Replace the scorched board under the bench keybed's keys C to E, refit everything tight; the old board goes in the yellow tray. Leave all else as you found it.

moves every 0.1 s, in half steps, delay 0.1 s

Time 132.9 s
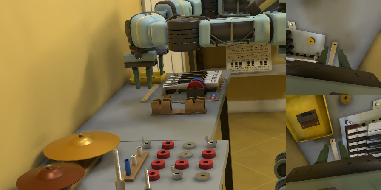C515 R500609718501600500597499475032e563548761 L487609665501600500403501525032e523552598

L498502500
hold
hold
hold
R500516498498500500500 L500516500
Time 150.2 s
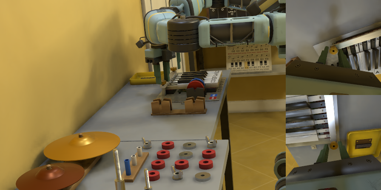C515 R519606728501600500400501505032e576540779 L506606675499600500568500573032e523552600

R500500500500384500500e500506502 L500500500500384500500
R500502500500384500500 L500500500502384501500
R498500500500384500500 L500500500502384501500e500494500
R498500500500384500500 L500500500502384500500
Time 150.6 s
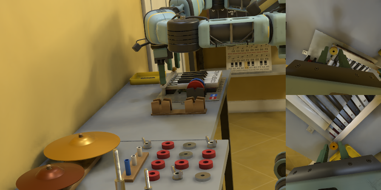C515 R519606728501600500439500421032e576543779 L506606675499600500479500598032e523552600

R500500500500384500500 L500500500500384500500
R502502501500384500500 L500502500500384500500
R500500500500384500500e500504502 L500502500500384500500
R500500500500382500500 L500500500502382501500e500490500
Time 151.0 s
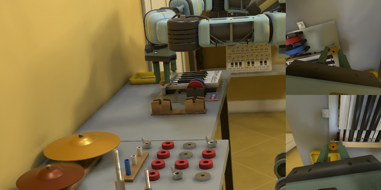C515 R519606728500600500521500402032e576545780 L506606675500600499412500547032e523552600

R500500500500382500500 L500500500502382501500
R500500500500384500500 L500500500502384500500
R500500500500384500500e498504499 L500500500500384500500
R500502500500384500500 L500500500500384500500
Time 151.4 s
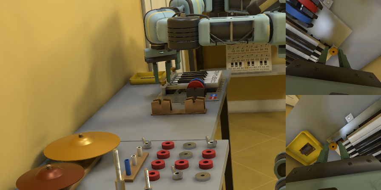C515 R519606728500600500583500444032e576546780 L506606675500600500404500473032e523551600

R500500500500384500500 L500500500500384500500
R500500500500384500500 L500502500500384500500
R500500500500384500500e500500500 L500502500500384502500
R500502500502384500500 L500500500500384502500
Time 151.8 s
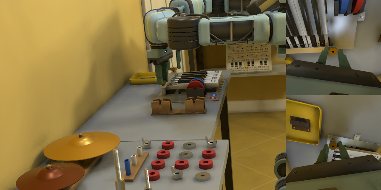C515 R519606728500600500593500538032e576548780 L506607675500600499469499405032e523551600

R500500500500384500500 L500500500502384501500e500492500
R500500500500384500500 L500500500502384500500
R500500500500382500500 L500500500502382500500
R500500500502384500500e497498497 L500500500500384500500
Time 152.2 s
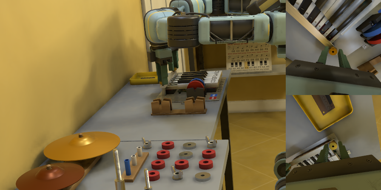C515 R519606728500600500531500595032e576549781 L506606675500600500553500415032e523550600

R500500500502392500500 L500500500500392500500
R500498500500432500500 L500500500500432500500
R500500500500476500500 L500502500500476500500
R500500500500496500500 L500500500500496500500
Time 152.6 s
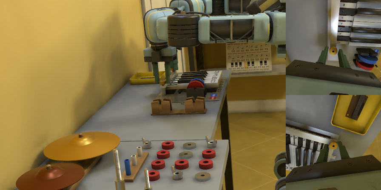C515 R519606728500600500470500595032e576549780 L506607675500600500592500461032e523549600

L500500500
hold
R500500500500500500482 L500500500500500500482
hold
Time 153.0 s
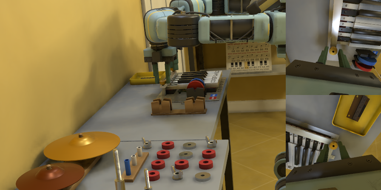C515 R519606728500600500468500595032e576549780 L506607675500600500593500463032e523549600

R500500500500510500500 L500500500500510500500
R500500500500550500500 L500500500500550500500
R500502500500592500500 L500500500500592500500e500498500
R500502500500612500500 L500500500498612500500
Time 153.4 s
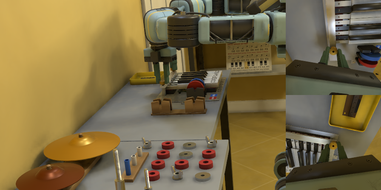C515 R519606728500600500493500600024e576549780 L505607675500600500581500441025e523549600

R500502500500616500500e500490498 L500500500498616500500
R500502500500618500500 L500500500498618499500
R500502500500618500500 L501500498498618499500
R500502502500616500500 L501500498498616499500
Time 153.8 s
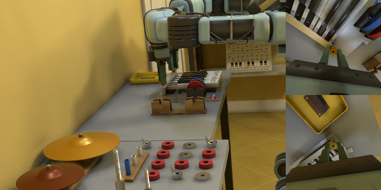C515 R519606728501600500579499561024e575548780 L505607675500600500496500400025e523550600

R500502502500616502500 L501500498498616500500
R500502502500616502500e502490501 L500500498498616500500
R500502502500616502500 L500500498498616500500e499498504
R502502501500618500500 L500500498496616501500
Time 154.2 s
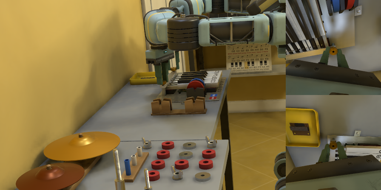C515 R519606728500600500600500490024e575547780 L505607675500600501428500430025e523551600

R502502501500618500500 L500500498496616501500
R502502501500616500500 L500500498498616500500
R502502501500616500500e502490501 L500500498498616500500
R504502501500616500500 L500500498498618500500
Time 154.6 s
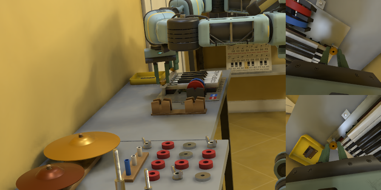C515 R519607728500600500547500412024e575545780 L505607675500600500402500521025e523552600

R504502501500616500500 L500500498498618500500
R504502501500616500500 L500500498498616500500e500498500
R504502499500616500500 L500500498498616500500
R504502499500616498500e499488496 L500500498498616500500
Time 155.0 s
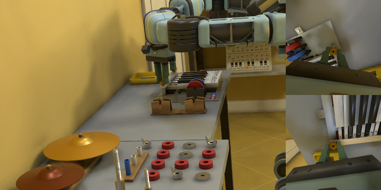C515 R519607728500600500463500407024e576544780 L506607675500600500453500588025e523552600

R504502499500616498500 L500500498498616500500
R504502499500616500500 L500502498498616500500
R503502497498616500500 L500502498498616500500
R503502497498616500500e502490500 L500502498498616500500
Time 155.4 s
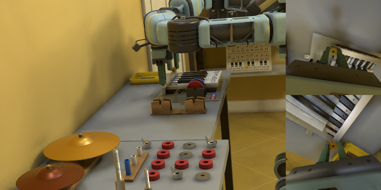C515 R519607728500600501409500458024e576542779 L506607675500600500527500596025e523553600

R503502497498610500500 L500502498498610500500
R501502498500568500500 L500502498498568500500
R501502498500524500500 L500500500498524500500
hold
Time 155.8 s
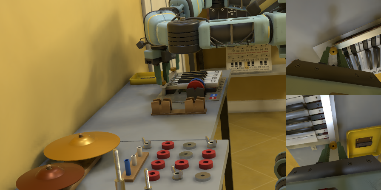C515 R519607728500600500402500521024e576540779 L506607675500600501579499562025e523554600

hold
R500500500500500500500
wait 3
R501500498500498500510 L500500498498500500510
R501502498500490500507 L500500498498492500508
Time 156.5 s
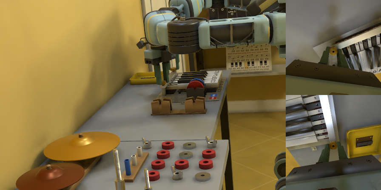C515 R519607728500600500402500521027e576540779 L506607675500600500579500562025e523554600

R500502498500450500500 L500500500499450502500
R500500498500406500500 L500500500500408502500
R500500500500388500500 L500500500500388500500
R500500500500384500500 L500500500502384500500
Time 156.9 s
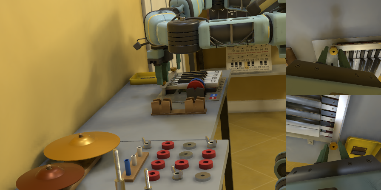C515 R519607728500600500407500464031e576542779 L505607674500600499533501594033e523554600

R500500500500384500500e500506500 L500500502502384501500
R500500500500384500500 L500500500500384502500
R500500500500384500500 L500500500500384500500e500494502
R500500502500384500500 L500502500502384500500
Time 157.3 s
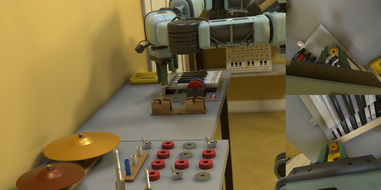C515 R519607728500600500467500405031e576544780 L506607675500600499449500586033e523553600

R500500502500384500500 L500500500502384500500
R500502500502384500500 L500500500500382500500
R500500500502382500500e498502499 L500500500500382500500e500494500
R500498500500382500500 L500500500500384502500
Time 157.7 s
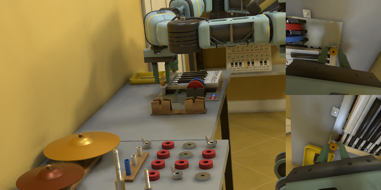C515 R519607728500600500552500414031e576546780 L506607675500600499401500516033e523553600

R500498500500384500500 L500500500500384502500
R500500500500384500500 L500500500502384501500
R500502500500384500500e498504499 L500500500502384500500
R500500500500384498500 L500500500502384500500
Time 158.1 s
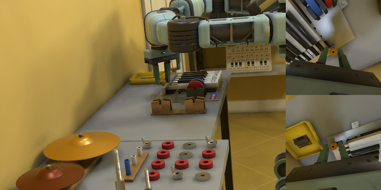C515 R519607728500600500596500474031e576547780 L505607675499600500417499444033e523553600

R500500500502384500500 L500500500500384500500e500490502
R500500500500384500500 L500500500500384500500
R500500500500384500500 L500500500500384500500
R500502500500384500500 L500500500500384500500
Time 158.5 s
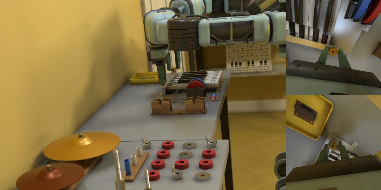C515 R519607728500600500582500557031e576548780 L506607675500600500490500400033e523552600

R500500500502384500500e500500500 L500498500500384502500
R500500500502384500500 L500500500500382502500
R500500500500382500500 L500500500502382500500
R500500500500390500500 L500500500502392500500
